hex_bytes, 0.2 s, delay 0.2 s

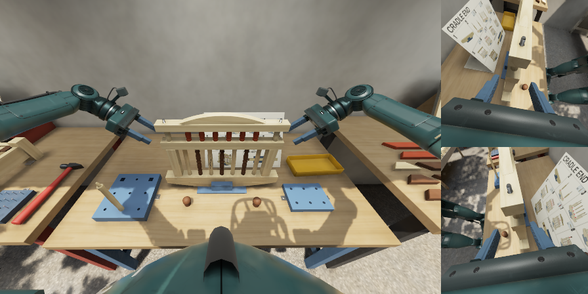R 262 321 427, -77 64 -3, -4 0 100, 64. L -252 321 429, 76 65 -1, -2 1 -100, 64. Base. Head 0 42. Camera 639, 0 67 75, 100 0 0

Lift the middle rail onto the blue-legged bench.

8008068008008008006BD7FE7FA8008008008006BE800800800800800
